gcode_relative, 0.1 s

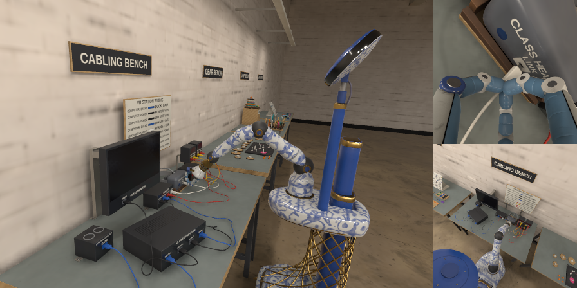R 729 96 44, 62 -1 -78, 33 -90 27, 0, tips 0 -9 134, 4 3 131, -8 6 134. Base. Camera 97 1527 702, 30 -92 -24, -95 -32 6

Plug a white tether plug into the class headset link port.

G91 G1 X0.0 Y0.0 Z0.0 A0.0 B0.0 C0.0 S26.0
